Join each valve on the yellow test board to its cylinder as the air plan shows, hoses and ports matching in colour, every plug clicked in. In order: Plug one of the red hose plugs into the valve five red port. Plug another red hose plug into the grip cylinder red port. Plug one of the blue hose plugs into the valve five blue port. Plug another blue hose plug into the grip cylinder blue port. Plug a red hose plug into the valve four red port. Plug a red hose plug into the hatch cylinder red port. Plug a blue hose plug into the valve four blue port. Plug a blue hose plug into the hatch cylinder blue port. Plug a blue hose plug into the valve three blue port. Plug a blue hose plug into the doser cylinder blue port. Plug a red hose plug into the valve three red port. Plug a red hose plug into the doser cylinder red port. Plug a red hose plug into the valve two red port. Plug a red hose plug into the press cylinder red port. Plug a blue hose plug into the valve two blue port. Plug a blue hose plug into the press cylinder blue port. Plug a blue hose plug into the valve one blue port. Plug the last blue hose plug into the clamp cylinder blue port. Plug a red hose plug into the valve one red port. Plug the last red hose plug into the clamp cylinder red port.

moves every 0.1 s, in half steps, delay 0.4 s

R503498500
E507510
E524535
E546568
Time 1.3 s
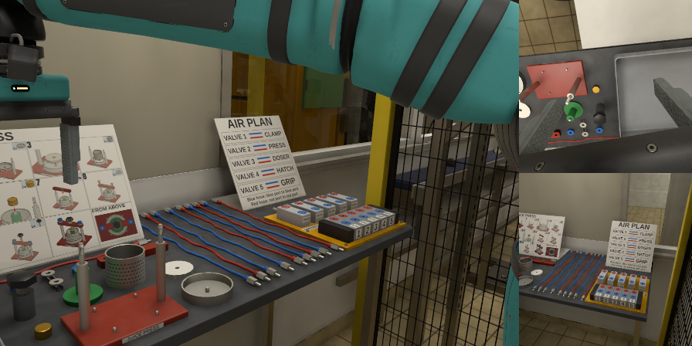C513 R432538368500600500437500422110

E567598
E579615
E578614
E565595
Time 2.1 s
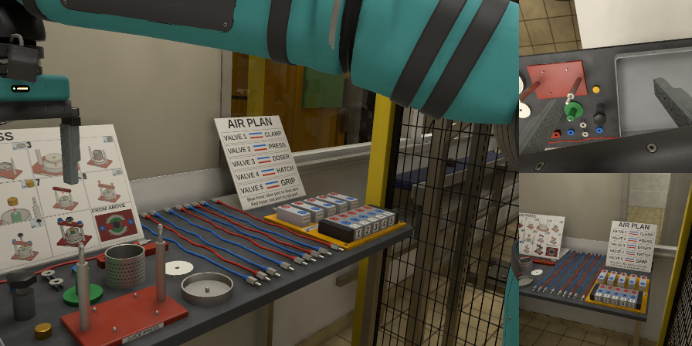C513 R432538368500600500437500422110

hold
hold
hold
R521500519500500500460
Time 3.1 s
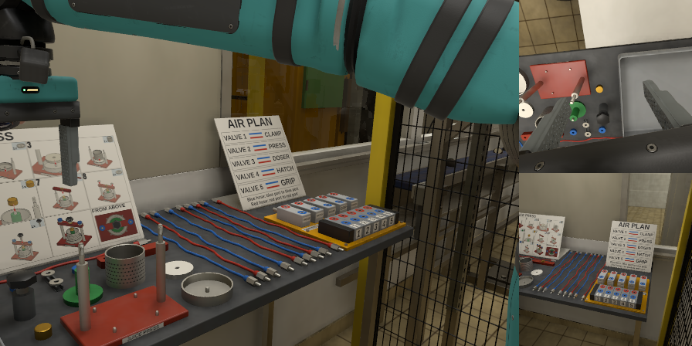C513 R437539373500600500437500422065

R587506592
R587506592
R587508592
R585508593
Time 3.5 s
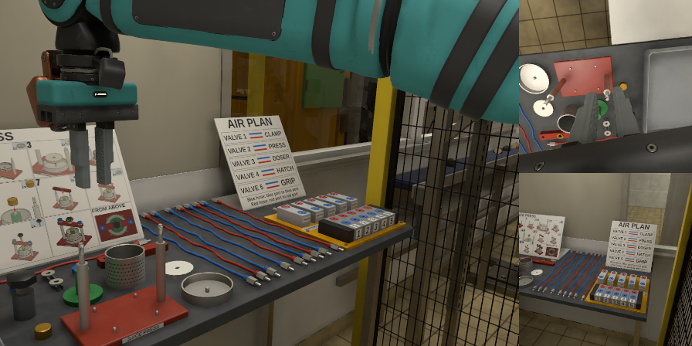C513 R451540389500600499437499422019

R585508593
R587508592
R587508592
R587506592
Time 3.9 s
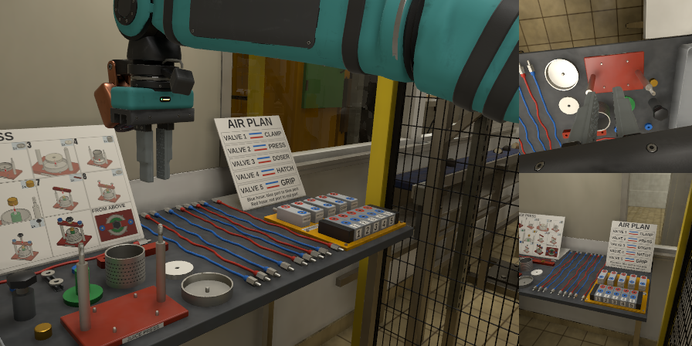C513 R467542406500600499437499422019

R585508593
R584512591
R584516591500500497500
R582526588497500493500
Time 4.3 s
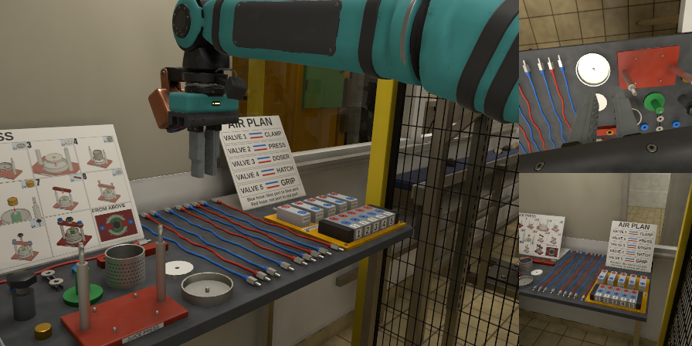C513 R483544423500600499437499422019

R580538587493500488500
R575554583489500483500
R573562580486500480500
R570566577484502477500
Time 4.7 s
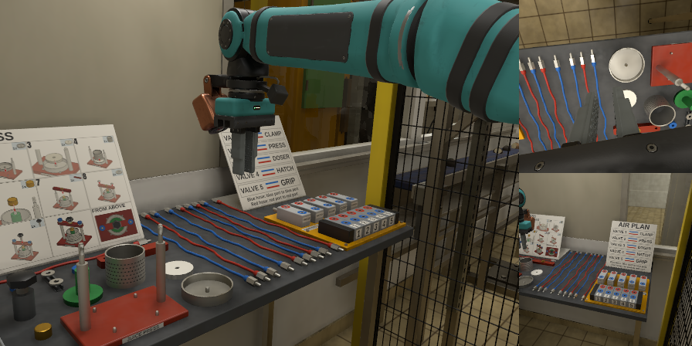C513 R498546441500600499437499422019

R570566577484502477500
R569566575484502477500
R570566575484500477500
R570566575484500477500
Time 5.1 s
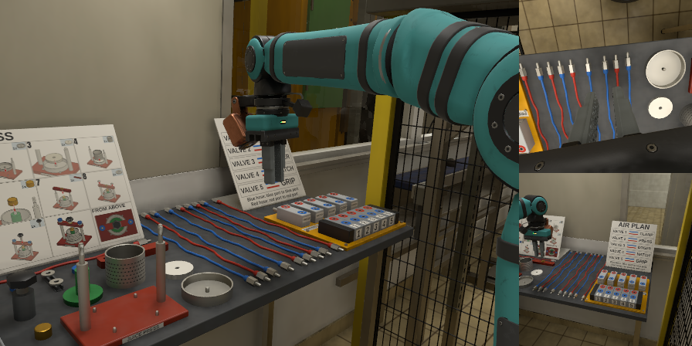C513 R512557456510599491437499422019

R568566576484500477500
R570564577484500477500
R569562576485500479500
R564558569485500482500
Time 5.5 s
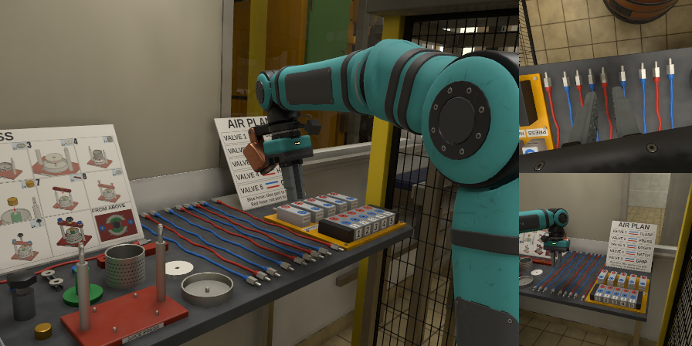C513 R525569471524595480436499423019

R553550557489500483500
R538546539492500488500
R522540520496500493500
R511526507
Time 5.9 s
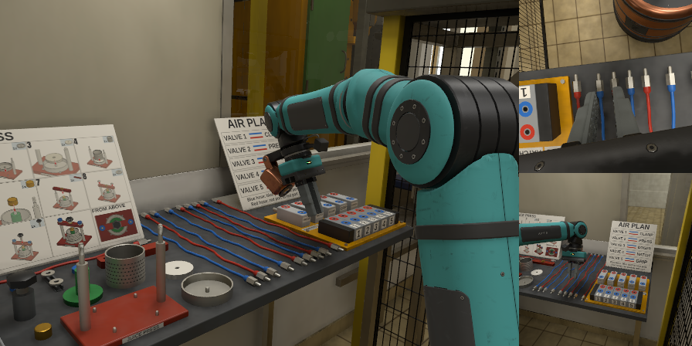C513 R538582485535588469436499424019

hold
hold
R499498498
hold
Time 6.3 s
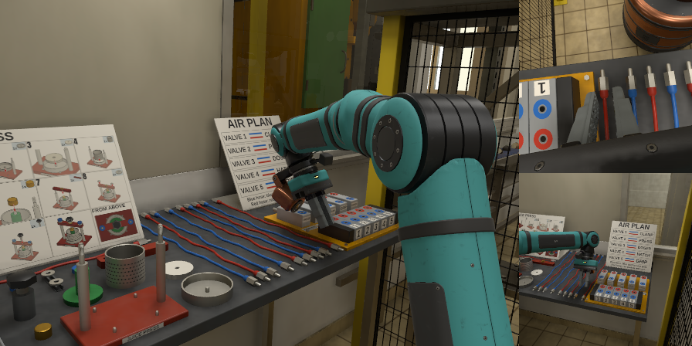C513 R545590492541584465435500424019

hold
hold
R500496497
R502494496
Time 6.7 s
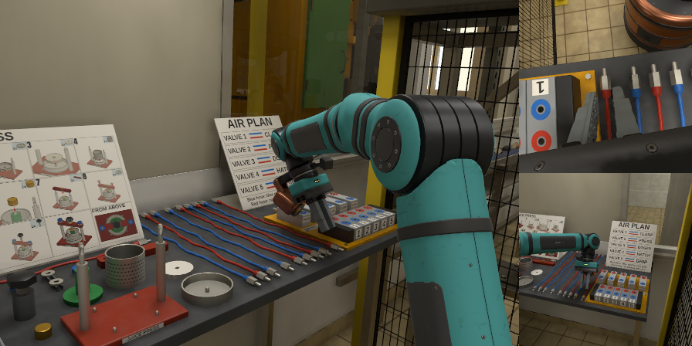C513 R545591493541584465435500424019

hold
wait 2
R494510500500510500500
R488524502501518502500
R489528502501518502500
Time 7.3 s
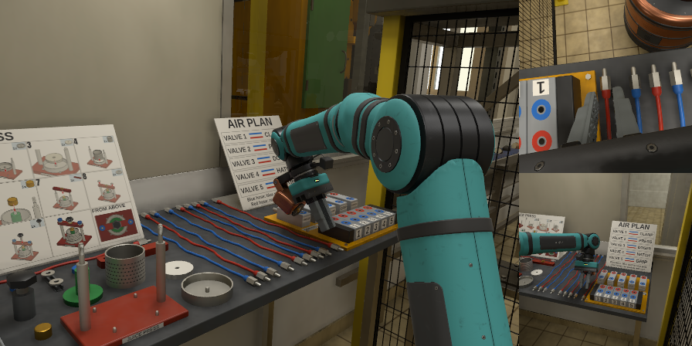C513 R545591492541584465435500424019

R493522501501512501500
R497518497
R499520499
R500522497
R500520497
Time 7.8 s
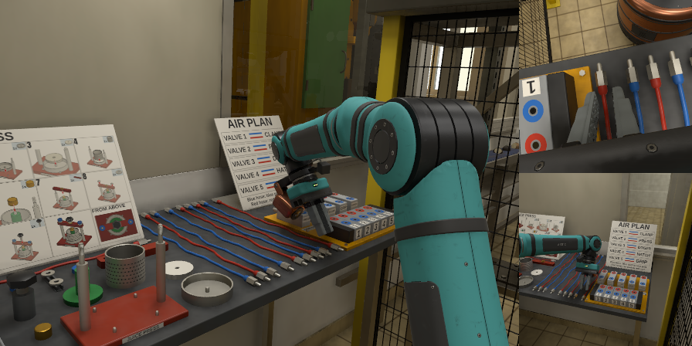C513 R544595493538584462429500430019

R497512494
R496504493
R491498489
R490498488
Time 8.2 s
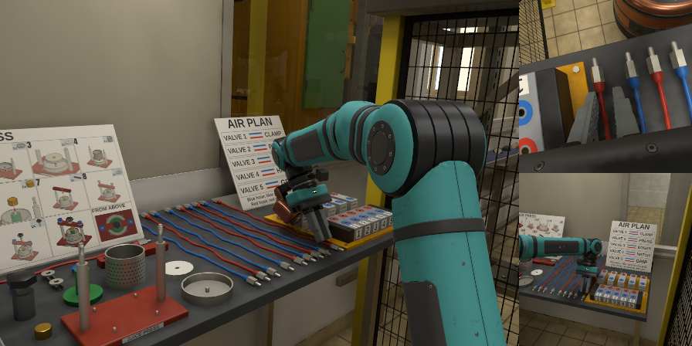C513 R543600493537585461428500431019

hold
R497498494
hold
hold
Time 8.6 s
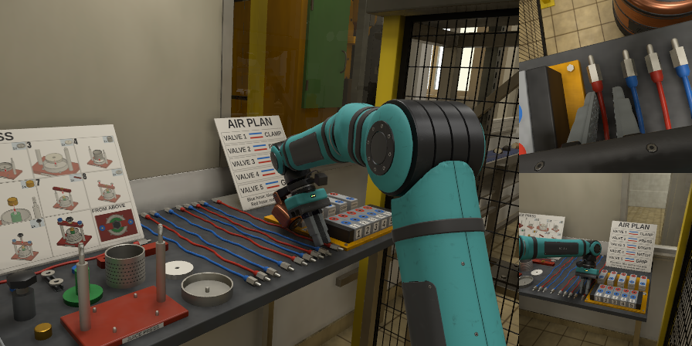C513 R542601492537585461428500431019

R506496500
R511496503499498499500
R517498497
R517498488497498497500
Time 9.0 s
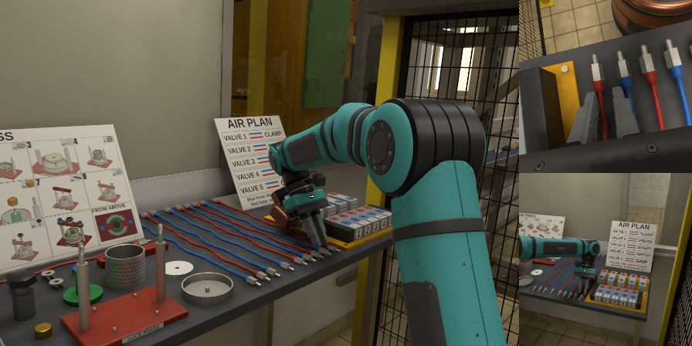C513 R541601491537585461428500431019

R514498483497498497500
R511496486
R507496490
R504496496501498499500
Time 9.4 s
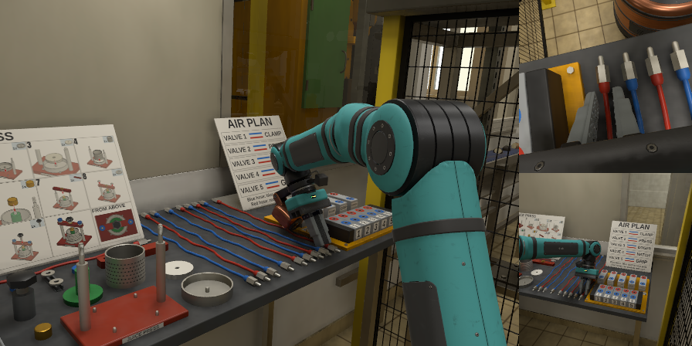C513 R544601491538584461428500430019

hold
R500498497
hold
R500498497500500500481
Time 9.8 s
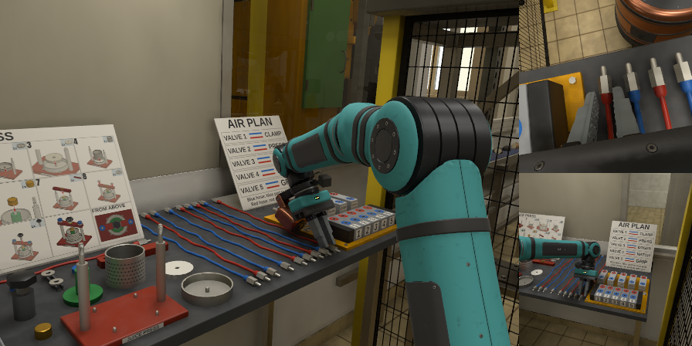C513 R546601489539583460429500430019

hold
hold
hold
hold
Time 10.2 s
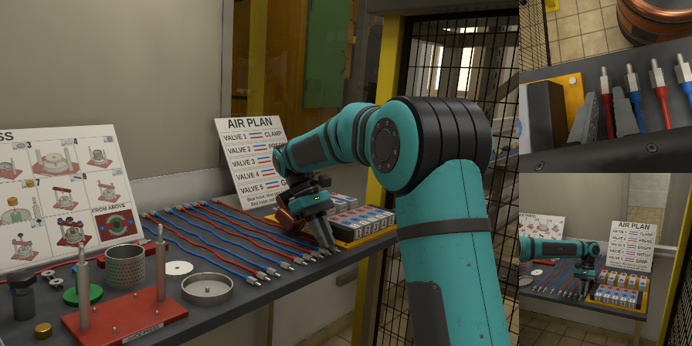C513 R545601489540583461429500429017

hold
R500474497506500506500
R501450496511500511500
R503434494520500520500
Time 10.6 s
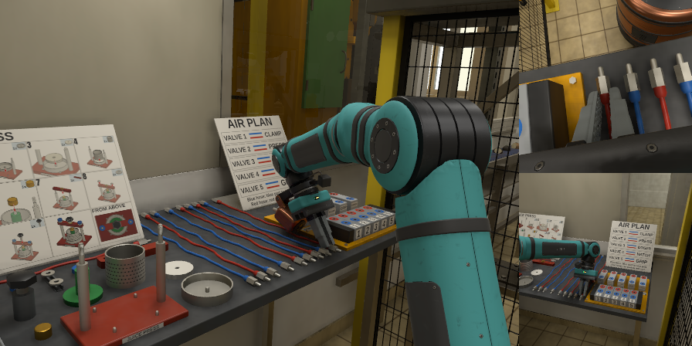C513 R545601490540583461429500429012

R504440493524500524500
R506450494528500528500
R506458494532500530500
R504460493534500531500
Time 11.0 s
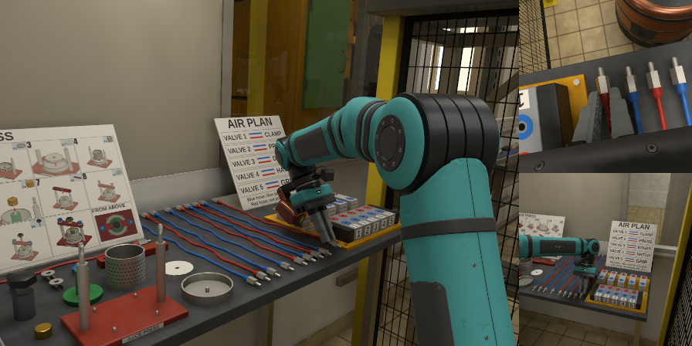C513 R546595489534587466429500429012

R504462490534500531500
R506462492533500533500
R506462492532502533500
R507460493531502531500
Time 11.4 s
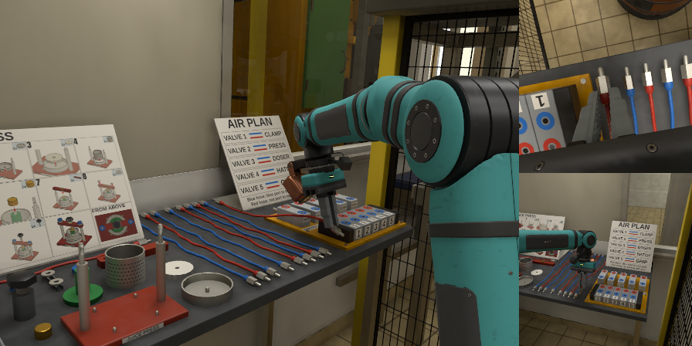C513 R546587489517597484429501429012

R506460491531500531500
R507462490531500531500
R507462490534500531500
R508462491534500531500
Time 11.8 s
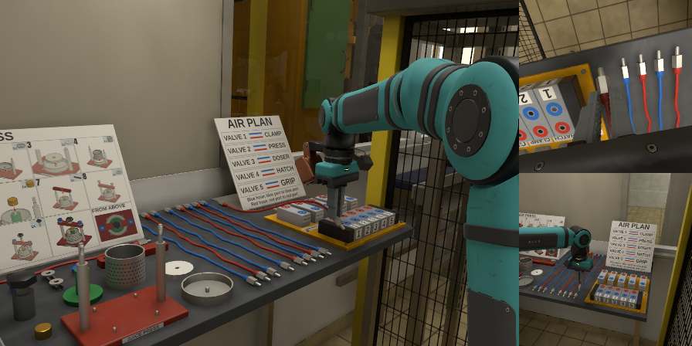C513 R547580488497600504429500430012

R507464490534500531500
R507464490533500532500
R508464489533500532500
R510464490531500531500
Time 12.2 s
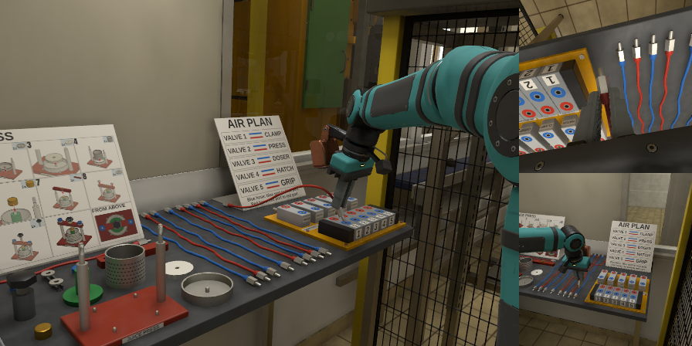C513 R549573486477594524429501430012

R508464491531502531500
R510466493531502531500
R516466498531500531500
R537472525527500526500
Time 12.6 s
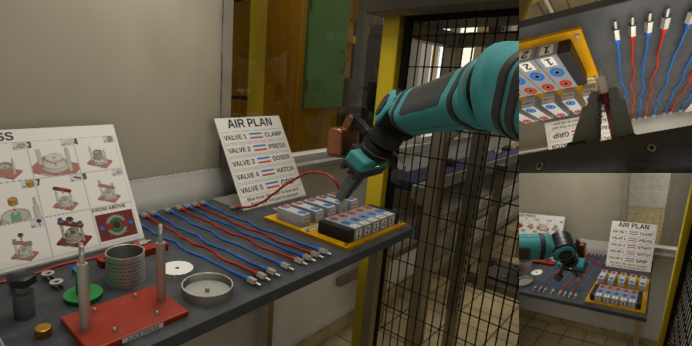C513 R550567485459581542429501430012

R560478553523500522500
R576488579
R581498589
R578506595
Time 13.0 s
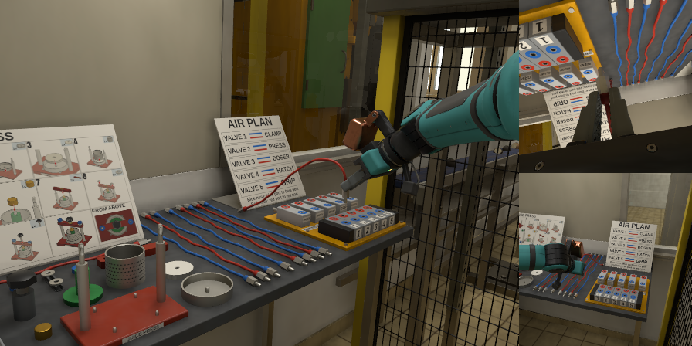C513 R553561486446562557428501430012

R573512599
R564520604
R555526607
R547532610
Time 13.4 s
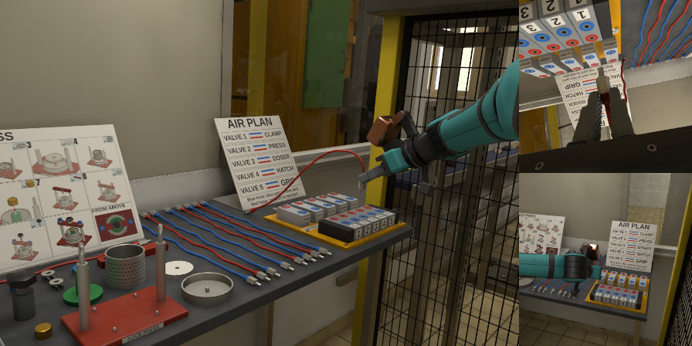C513 R568561502442556559428500430012

R541536607
R530540599
R517542583
R501538562
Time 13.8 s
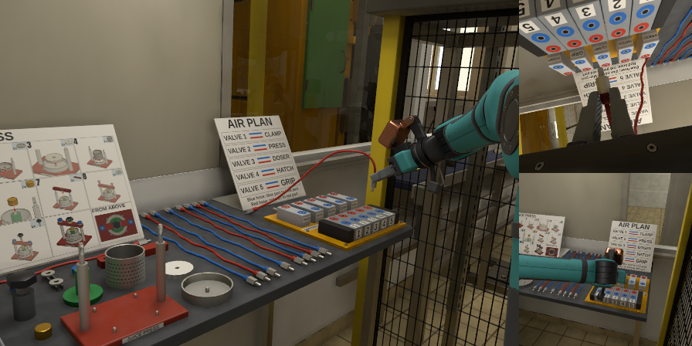C513 R579566522442556559428500430012

R492534543
R492518523
R496506507
R499498499501500501500
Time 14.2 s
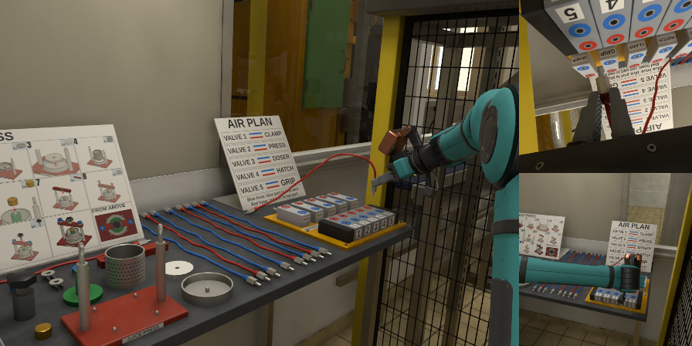C513 R582574539442556559428500430012

hold
hold
hold
R500514497496500496500
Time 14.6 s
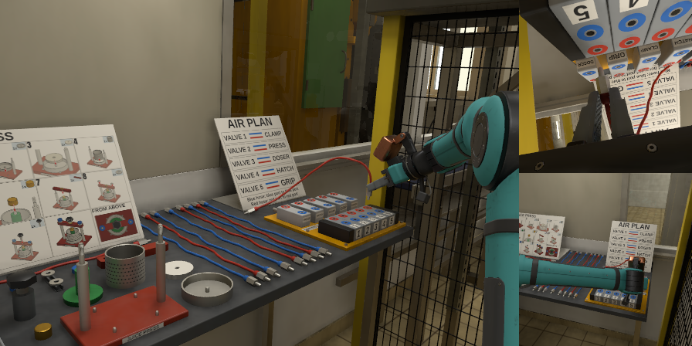C513 R581577542443556560428500431012

R499530499491500492500
R499528499
R499516499496500496500
R501510496
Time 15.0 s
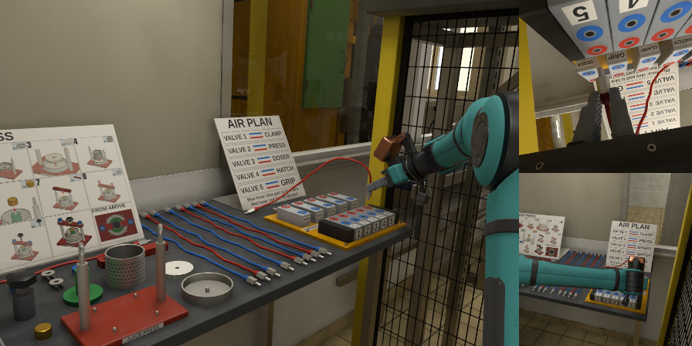C513 R581578542443556560428500430012

R500512497
R500510497
hold
hold
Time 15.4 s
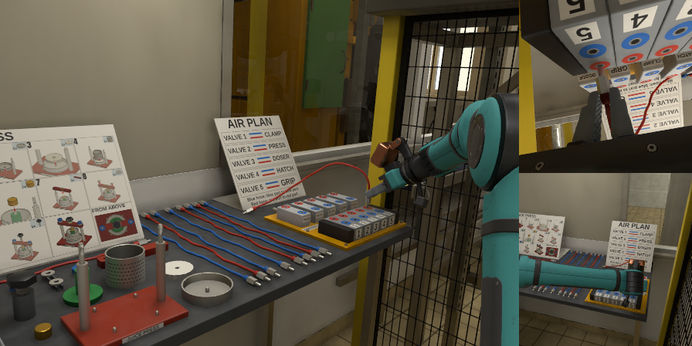C513 R581583542445560557428500430012

hold
R500506497500500500500
R500510497500500503500
R500516497
R499518499
